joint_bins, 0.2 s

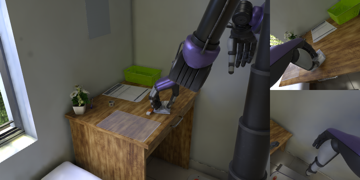R joints -39 0 -30 141 -57 -112 96, 204 -329 1017, 0 0 -100, 3 -100 0, 118, tips 16 -21 214, 37 123 219, 7 123 219, -22 124 213, -48 128 191. L joints 22 0 -80 76 -18 -81 96, 513 -114 778, 4 -2 -100, -97 -22 -3, 33, tips 27 -65 217, 36 -122 219, 8 -126 218, -22 -129 213, -48 -139 191. Torso joints 806. Camera -24 1036 1445, 50 -76 -41, -84 -54 -2

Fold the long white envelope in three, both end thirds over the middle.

128 128 128 128 128 128 128 179 128 128 128 128 128 128 128 128 128 128 128 128 128 128 128 128 128 128 128 128 128 128 79 128 128 128 129 123 129 127 124 128 128 126 128 128 128 128 128
